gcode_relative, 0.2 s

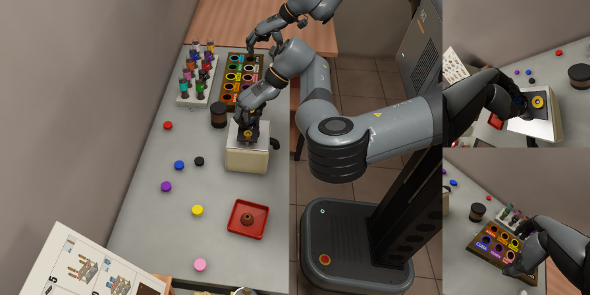R 490 -261 997, 1 0 -100, 100 -1 1, 73, tips 17 2 123, 28 91 125, 6 91 125, -13 40 67. L 510 47 980, 0 -1 -100, -85 -53 0, 20, tips 17 -28 124, 25 -63 125, 6 -65 125, -13 -40 66. Base. Camera 472 717 1642, 12 -64 -76, -99 -16 -2

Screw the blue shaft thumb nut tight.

T1 G91 G1 X0.0 Y0.0 Z0.0 A0.0 B0.0 C0.0 S72.9
T2 G91 G1 X0.2 Y-0.2 Z-1.7 A0.2 B0.3 C0.6 S4.1
T2 M100 (thumb) -0.1 3.4 -0.7
T2 M100 (index) 0.6 -0.7 -0.7
T2 M100 (middle) 0.0 4.4 -1.1
